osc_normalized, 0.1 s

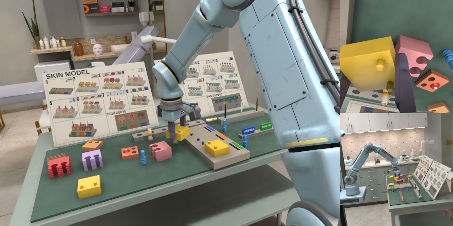R 561 44 90, 1 0 -100, -60 80 -1, 53. Camera -77 265 409, 89 -30 -34, -34 -94 -7

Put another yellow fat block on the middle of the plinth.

[0.017, -0.129, -0.028, 0.008, 0.000, -0.229, -0.26]
